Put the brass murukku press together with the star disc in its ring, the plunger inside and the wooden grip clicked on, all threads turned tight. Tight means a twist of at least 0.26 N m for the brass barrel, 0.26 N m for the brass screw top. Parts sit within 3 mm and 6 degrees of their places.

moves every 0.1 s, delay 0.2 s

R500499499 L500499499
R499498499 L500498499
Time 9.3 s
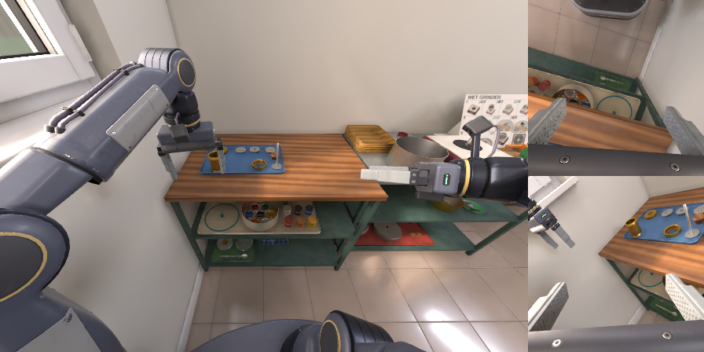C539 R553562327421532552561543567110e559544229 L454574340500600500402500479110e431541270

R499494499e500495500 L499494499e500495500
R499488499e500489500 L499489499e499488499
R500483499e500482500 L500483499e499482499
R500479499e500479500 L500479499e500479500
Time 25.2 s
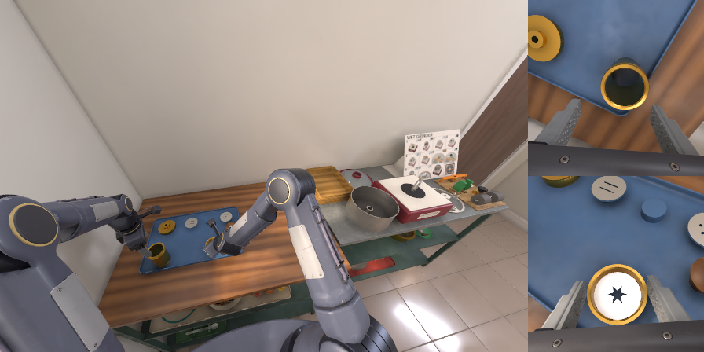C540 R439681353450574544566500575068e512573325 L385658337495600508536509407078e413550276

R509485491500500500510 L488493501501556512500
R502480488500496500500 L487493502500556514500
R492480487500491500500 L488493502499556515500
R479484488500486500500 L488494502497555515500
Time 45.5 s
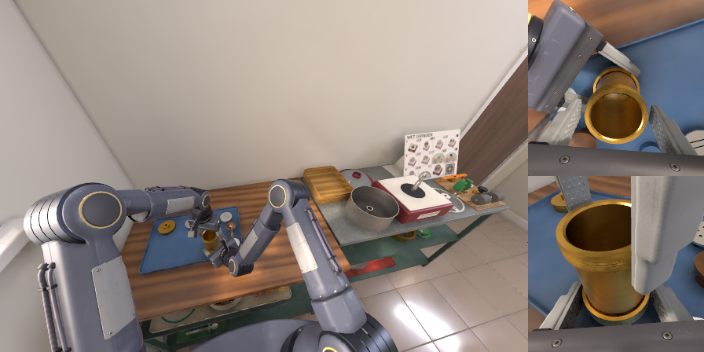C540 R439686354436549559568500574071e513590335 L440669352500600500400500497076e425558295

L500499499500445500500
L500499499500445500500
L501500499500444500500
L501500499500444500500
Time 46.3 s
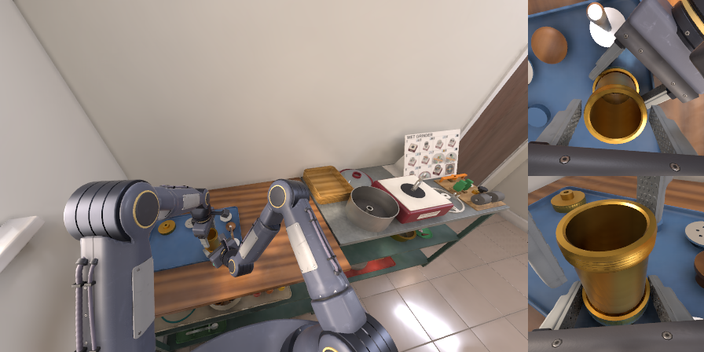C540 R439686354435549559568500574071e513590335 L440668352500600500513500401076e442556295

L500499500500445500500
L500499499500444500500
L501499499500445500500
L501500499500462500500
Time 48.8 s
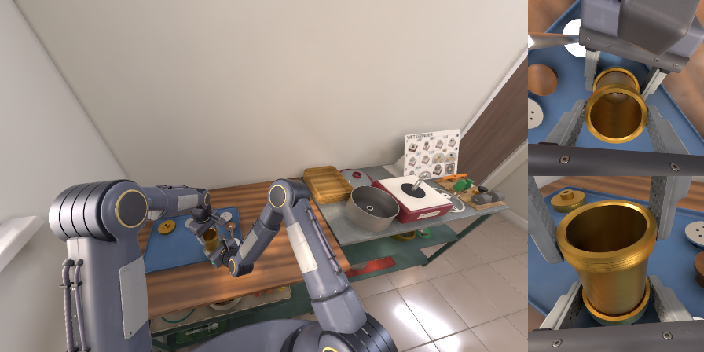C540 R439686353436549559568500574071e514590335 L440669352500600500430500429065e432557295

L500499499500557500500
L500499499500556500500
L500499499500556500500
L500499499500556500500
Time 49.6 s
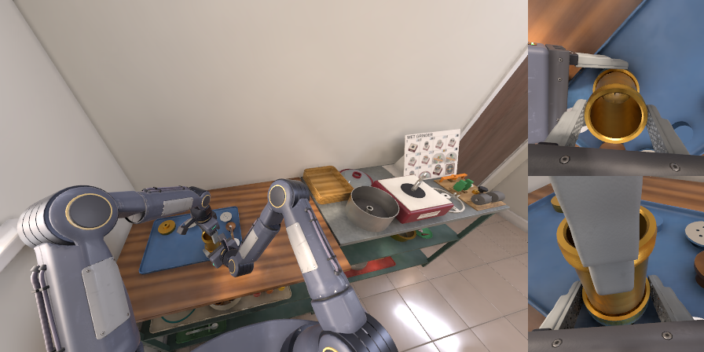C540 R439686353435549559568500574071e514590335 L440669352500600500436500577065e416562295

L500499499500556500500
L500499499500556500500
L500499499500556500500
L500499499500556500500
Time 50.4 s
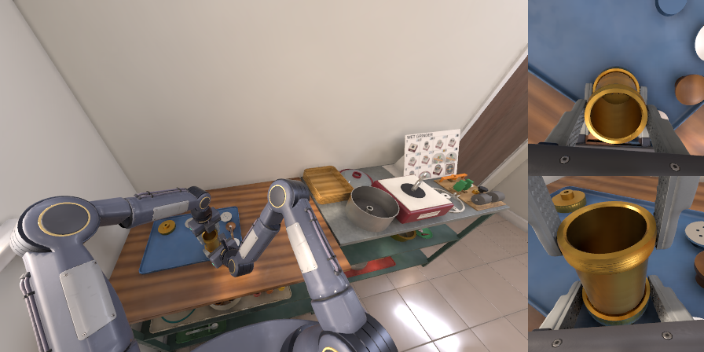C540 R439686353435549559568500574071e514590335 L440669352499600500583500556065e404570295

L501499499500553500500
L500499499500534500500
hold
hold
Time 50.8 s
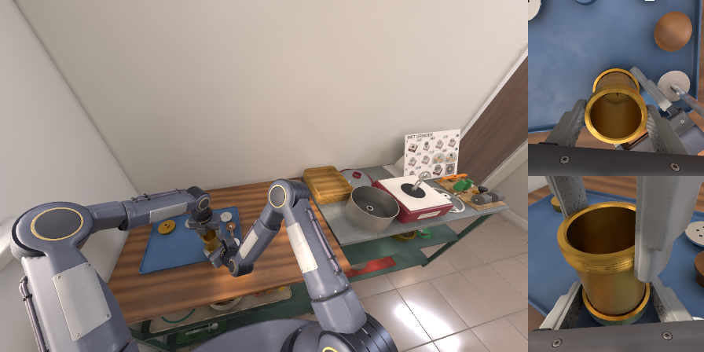C540 R439686353436549559568500574071e514590335 L440669352500600500599500489065e400574296

hold
L501499499500500500511
hold
hold
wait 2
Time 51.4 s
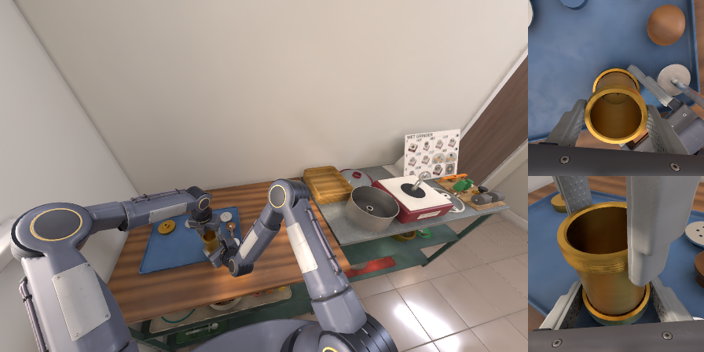C540 R439686353435549559568500574071e514590335 L440669352500600500599500487075e400574296

hold
L500499499500487500500e499502501
L500499499500465500500
L501500499500450500500
L502499500500445500500
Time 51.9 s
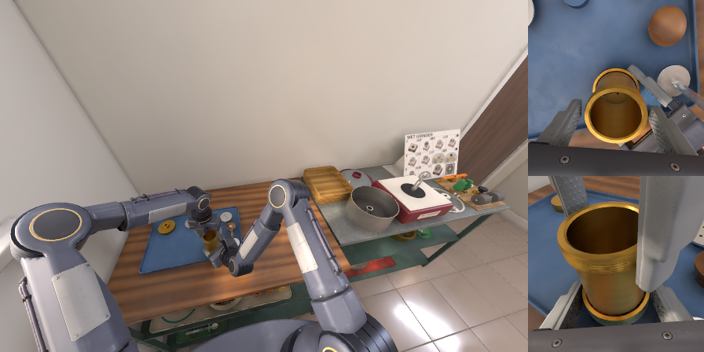C540 R439686354435549559568500574071e514590335 L440669352500600500600500502076e400573296

L501499499500444500500
L500499499500444500500
L500499499500445500500
L500499500500444500500
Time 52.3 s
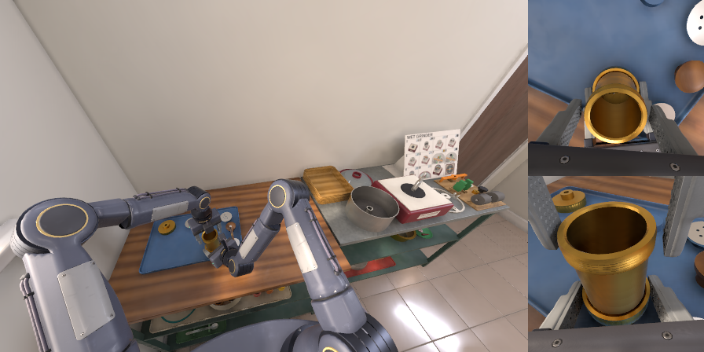C540 R439686354435549559568500574071e514590335 L440669352500600500568500574076e405569295

L501499499500444500500
L501499499500444500500
L501499499500444500500
L500499499500444500500
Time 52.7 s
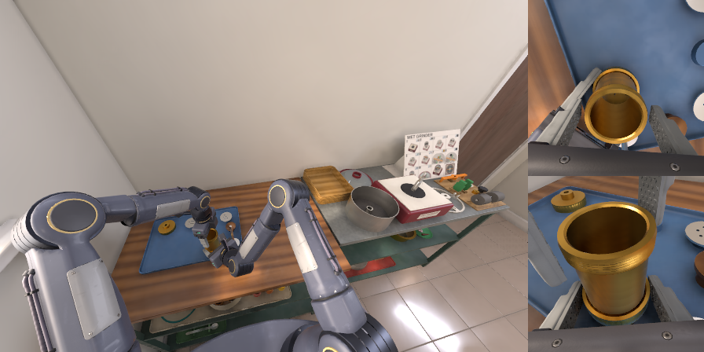C540 R439686354435549559568500574071e514590335 L440669352500600500491500600076e412564295

L500499499500445500500
L501500499500445500500
L501500499500444500500
L500499499500444500500
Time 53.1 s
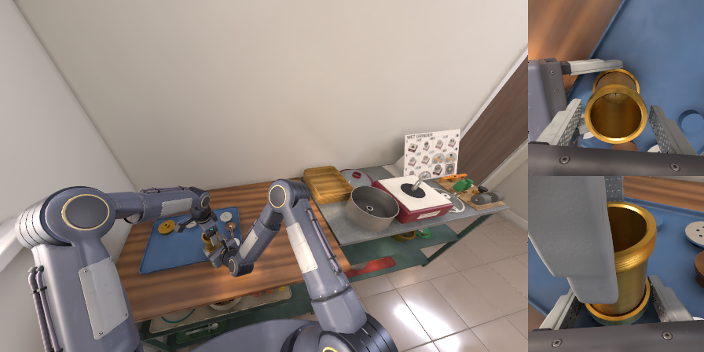C540 R439686354435549559568500574071e514590335 L440669352500600500421500561076e419561295

L500499499499445500500
L501499500500444500500
L501499500500445500500e515497501
L500499499500444500500
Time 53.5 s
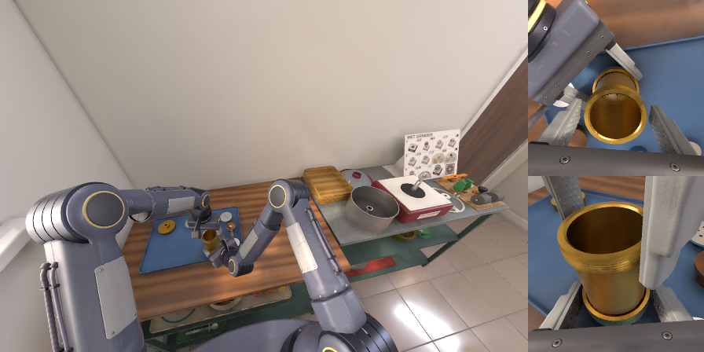C540 R439686354435549559568500574071e513590335 L440669352500600500402500483076e426558295

L500500499500443500500
L501500499500444500500
L501499499500444500500
L501499499500444500500
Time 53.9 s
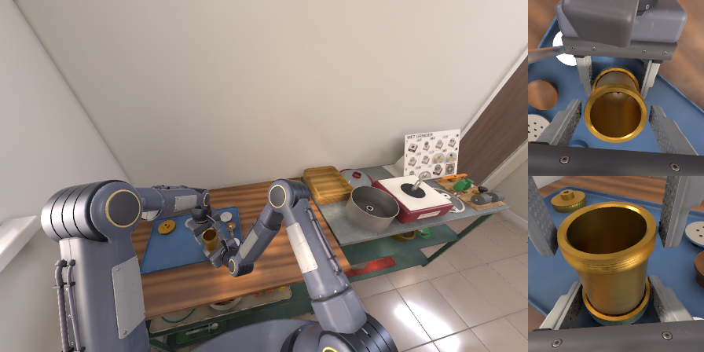C540 R439686354435549559568500574071e514590335 L440669352501600500446500416076e434557295

L500499499500445500500
L500500499500444500500
L500500499500444500500
L501499499500444500500
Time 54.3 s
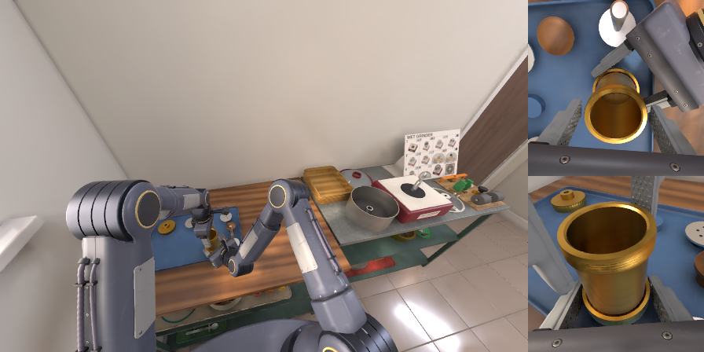C540 R439686354435549559568500574071e513590335 L440669352501600500526500403076e443556295

L501499499500444500500
L500499499500444500500
L500500499500456500500
L500499500500475500500e508503502
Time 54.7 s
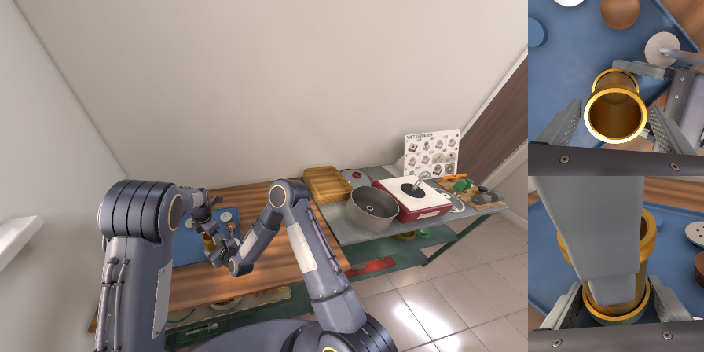C540 R439686354435549559568500574071e513590335 L440669352500600500593500464076e453557295

L500499499500490500476
L500499499
L500500499500499500500
hold
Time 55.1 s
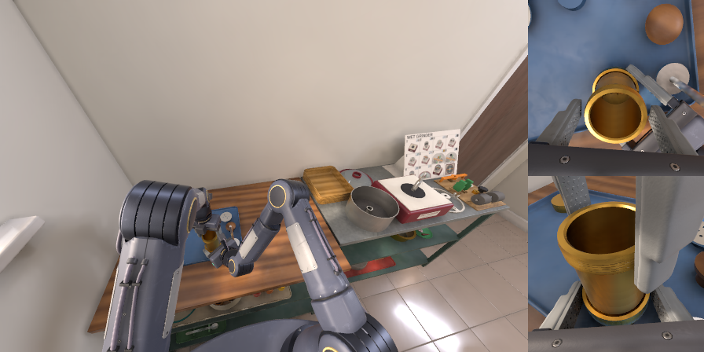C540 R439686354435549559568500574071e513590335 L440669352500600500599500487075e456558295

hold
hold
hold
L501500499500523500500
L501500499500546500500
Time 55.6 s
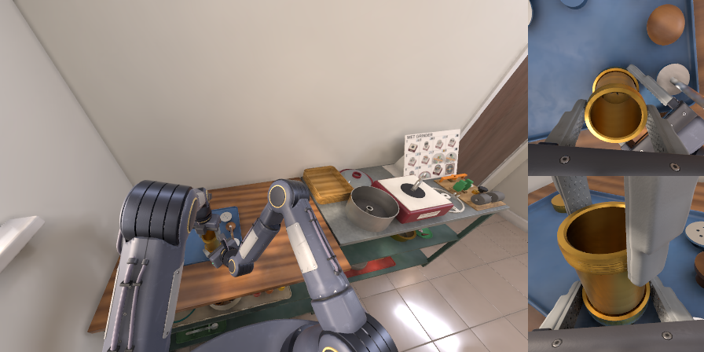C540 R439686354435548559567500574071e513590335 L440669352500600500599500488065e456558295

L500500499500556500500
L501500499500556500500
L501500499500557500500
L501500499500558500500
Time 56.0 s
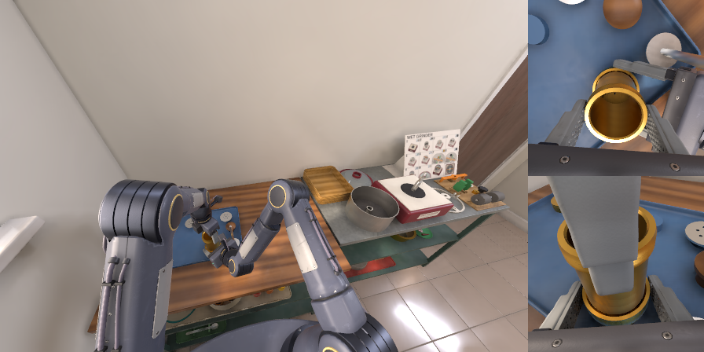C540 R439686354436549559568500574071e513590335 L440669352500600500565500424065e447557295

L501500499500557500500
L501500499500557500500
L501500499500556499500
L501500499500556499500
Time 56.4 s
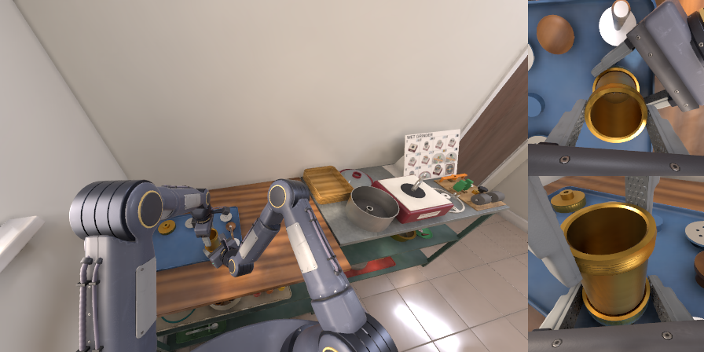C540 R439686354436549559568500574071e514590335 L440669352500600500475500403065e438556295

L501500499500556500500
L501500499500556500500e477506501
L501500499500556500500
L501499499500555500500
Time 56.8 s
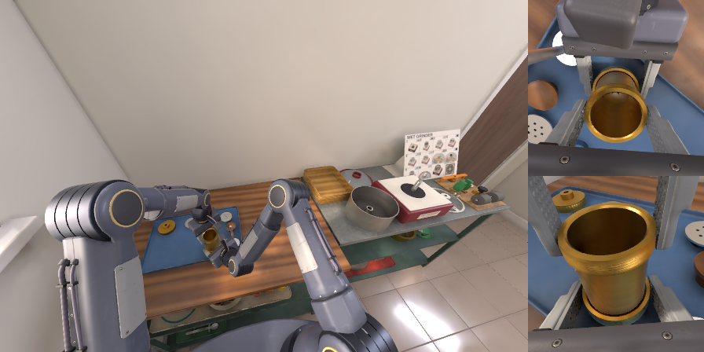C540 R439686353436549559568500574071e513590335 L440669352500600500416500445065e429558295

L500499498500557500500
L500499498499556500500
L500499499499555500500
L500499499500557500500
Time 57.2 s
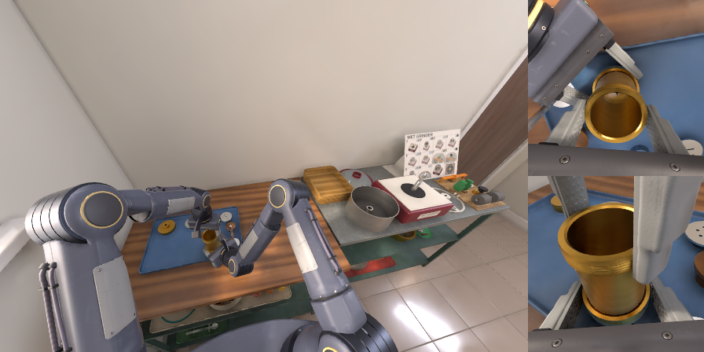C540 R439686353436549559568500574071e514590335 L440669352500600500403500524065e421560295

L500499499500557500500
L500499499500556500500
L500499499500557500500
L500499499500557500500
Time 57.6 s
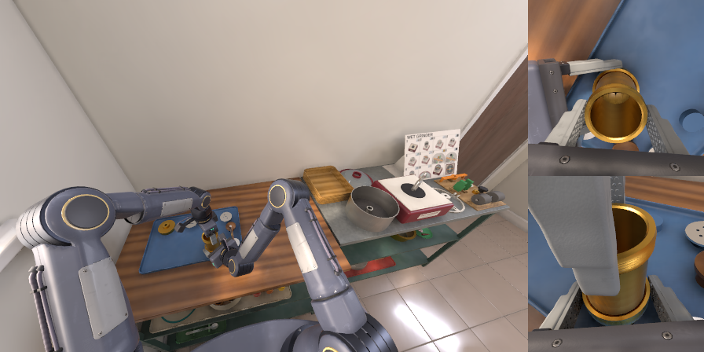C540 R439686353436549559568500574071e514590335 L440669352500600500453500588064e414563295

L500499499500556500500
L500499499500557500500
L500499499500556500500
L500499499500556500500
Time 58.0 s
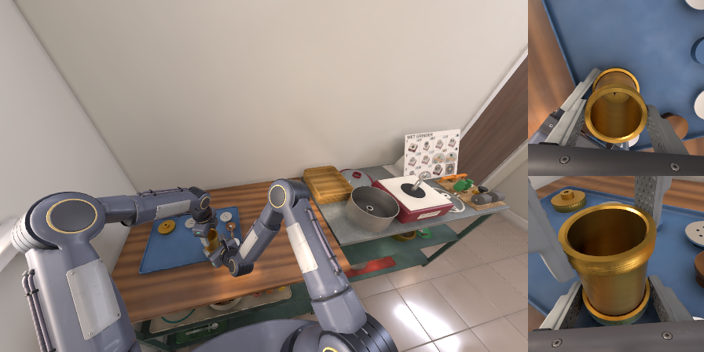C540 R439686353436549559568500574071e514590335 L440669352500600500534500594064e408567295

L500499499500557500500
L500499499500556500500
L500499499500550500500e487513502
L500499499500541500500
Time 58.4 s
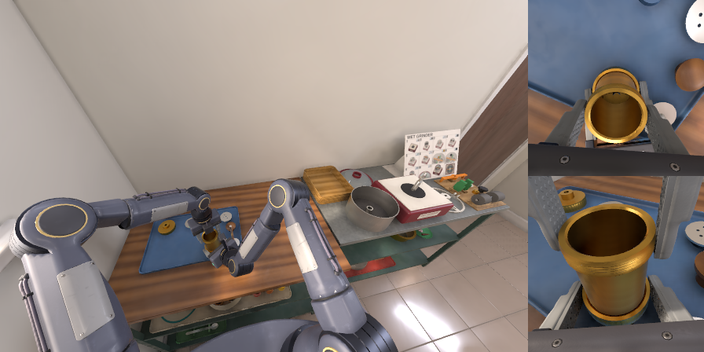C540 R439686353435549559568500574071e514590335 L440669352500600500593500538064e402571295

L501499499500531500500
L501499499500522500500
L501499500500515500500
L501499499500509500500
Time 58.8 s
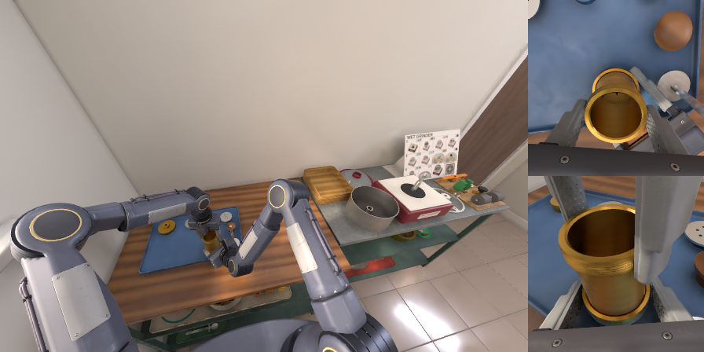C540 R439686353436549560568500573071e513590335 L440669352500600500600500492064e399575296

L500499499500505500500
hold
hold
R501500499500499500513 L501499499500501500513
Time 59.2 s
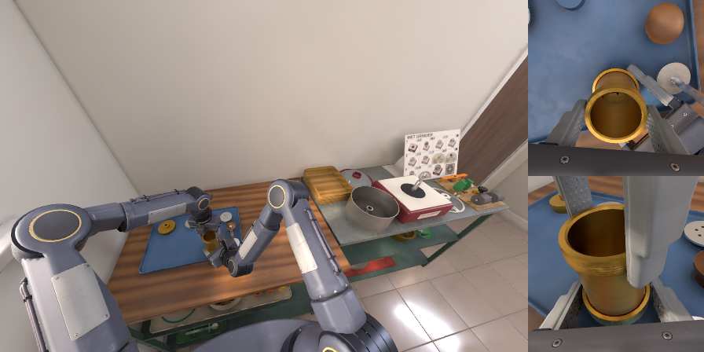C540 R439686354436549560569500573071e513590335 L440669352500600500599500485064e398575296

hold
hold
hold
hold
hold
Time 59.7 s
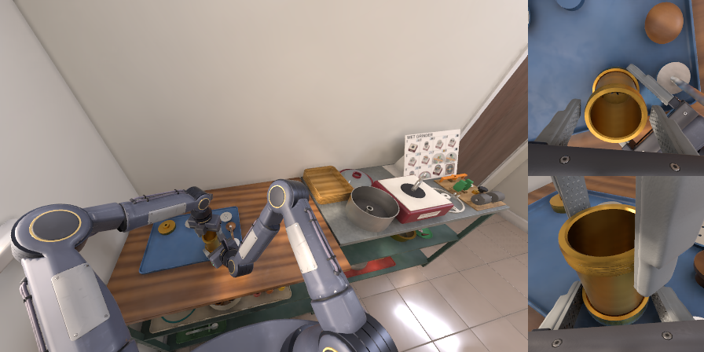C540 R439686354436549559568500573084e513590335 L440669352500600500599500484077e398575296

R501498499 L500498499
R506494494 L500489499
R512490489 L500480500500498500500
R516487485 L496480501500486500500
R518485483 L490485503500471500510
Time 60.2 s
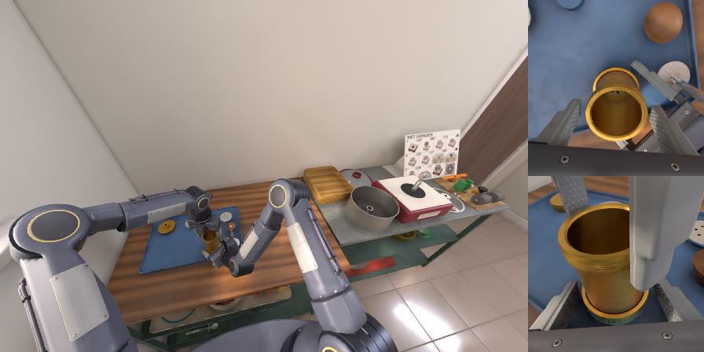C540 R441685352436549559568500573084e515588334 L440667352500600500599500484077e399573294

R518485482 L485494505500457501500
R518484483500499499460 L482500507500448501500
R517480486499497498460e515475491 L481503508500443500500
R515476490497495497460e521466485 L480504507500443500500
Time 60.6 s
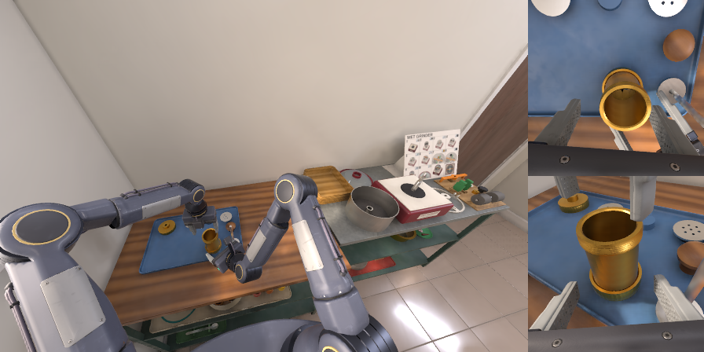C540 R448679345436549559568500574084e520582333 L435662354500600500595500532088e400569292

R512469496495493494500 L480504507500444500500
R509464500494490491460 L480504506500444500500
R507459502493488490468 L480504506500442501500e503500503
R508460503493487490500 L481504507500443501500
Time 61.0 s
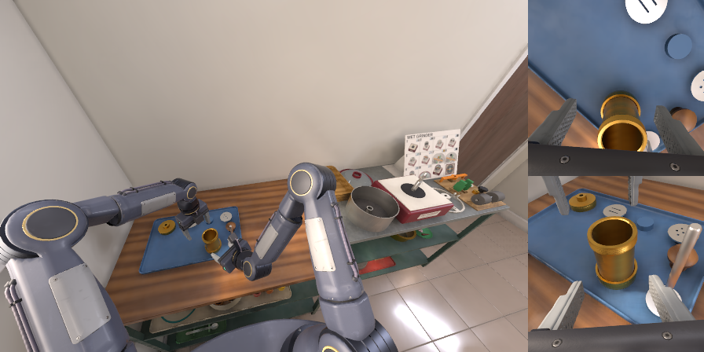C540 R454667342435556551561500579058e532564323 L426664358500600500539500592087e403568293

R511464507493487489500 L480505507500442500500
R516473510494487489500 L480504507501443500500
R521486515495488490500 L480504507500444501500
R525496520495489490500 L480504507500443500500
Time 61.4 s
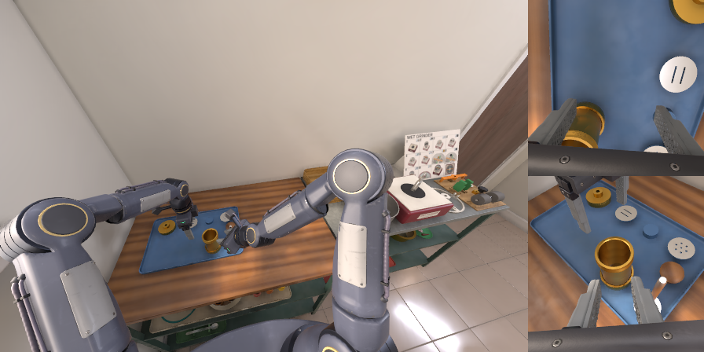C540 R458652345437570533545500589034e544550308 L417666361500600499456501590087e404568294

R522501518496491492500 L480504507500442500500
R516501512498494494500 L480504507500443500500
R509500505 L480504507500442500500
R503500501500499499500 L480504507500443501500
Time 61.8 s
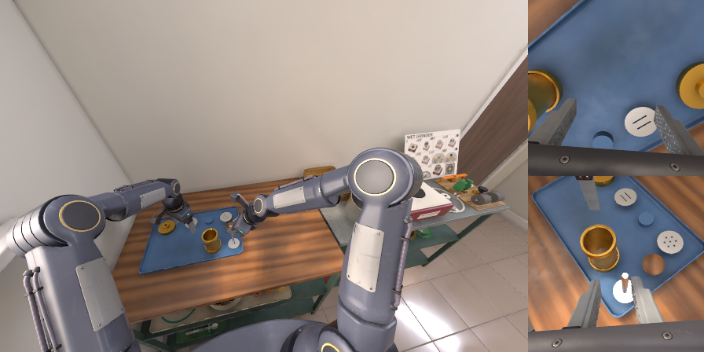C540 R467650352442579519532500595034e549550308 L408668364500600499404500527087e407569297

L481504507500444501500
L480504507500442500500
R500499499 L480504506500443500500
L480504506501444500500
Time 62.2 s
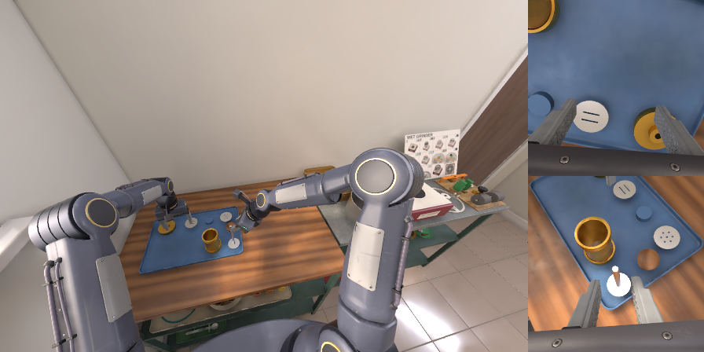C540 R468650353444581518530500595034e549551308 L400670368500600499417500445087e410572301

L480504507501443501500
L480504507500444500500
L481504507500444500500
L480504507500444500500
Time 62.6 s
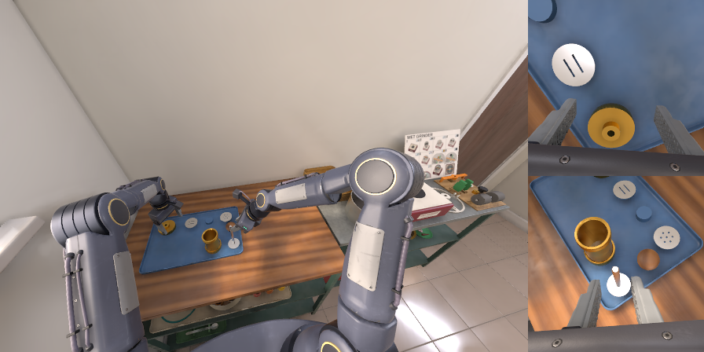C540 R468650353444581518530500595034e549550308 L391672371500600500486500401087e412577306

L481504506500444500500
L482504506500448501500
L486502505500460501500
L490501503500471500500
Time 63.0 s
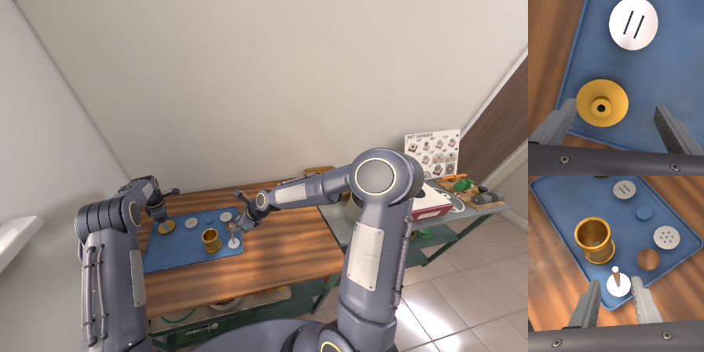C540 R468650353444581518530500595034e549550308 L382674374501600500564499423087e413584310

L495501501501484500500
hold
hold
hold
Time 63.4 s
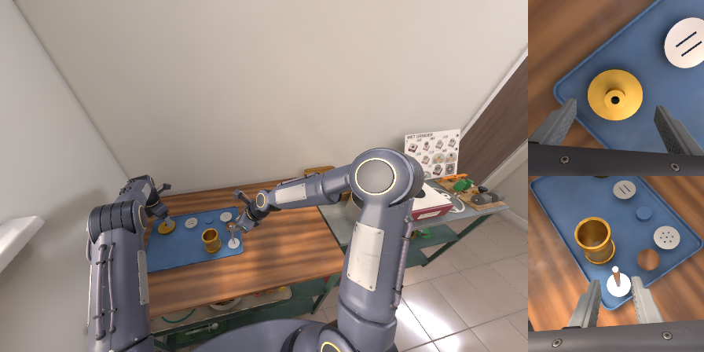C540 R468650353444581518530500595034e549550308 L379676376500600500587500451087e413587311

hold
hold
R500500499
hold
hold
R500499499
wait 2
R496506500
